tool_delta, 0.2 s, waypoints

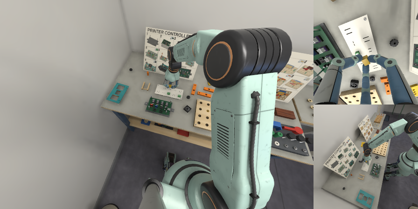R 95 593 451, -1 100 1, 90 0 43, 16, tips 0 -18 146, 12 7 146, -14 8 147. Base. Camera 669, 0 89 45, 100 0 0

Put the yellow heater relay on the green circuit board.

R486484491500500460485t500508497i492495495m511493495 B500500500
